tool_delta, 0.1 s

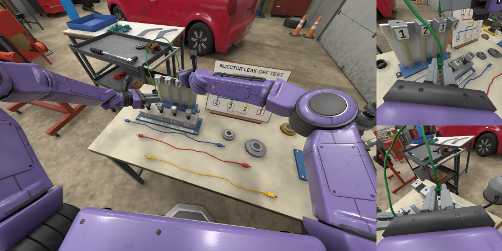R -40 347 594, -44 32 84, 89 1 46, 14. L -163 430 506, 78 39 49, 54 0 -84, 14. Base. Camera 585, 0 79 61, 100 0 0

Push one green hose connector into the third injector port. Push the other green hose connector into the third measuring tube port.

R500499499500500500486 L500501500500500500486 B500500500
